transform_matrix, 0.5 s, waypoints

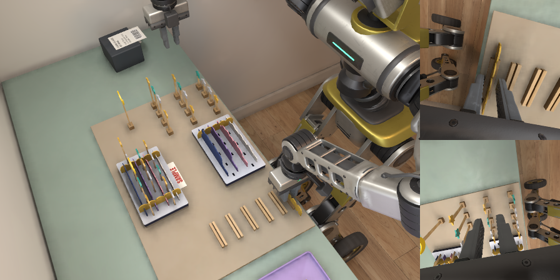R 398 -361 216, 0 0 -100, -100 1 0, 20. L 322 132 35, 0 0 -100, 100 0 0, 20. Base. Camera 684 481 920, -24 -55 -80, -88 47 -6
right matrix: -0.008 -1.000 -0.001 0.398 -1.000 0.008 0.005 -0.361 -0.005 0.001 -1.000 0.216; gripper: 0.020
left matrix: 0.004 1.000 0.002 0.322 1.000 -0.004 -0.004 0.132 -0.004 0.002 -1.000 0.035; gripper: 0.020
base: 0.000 0.000 0.000

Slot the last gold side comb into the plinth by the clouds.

left gripper: 0.000
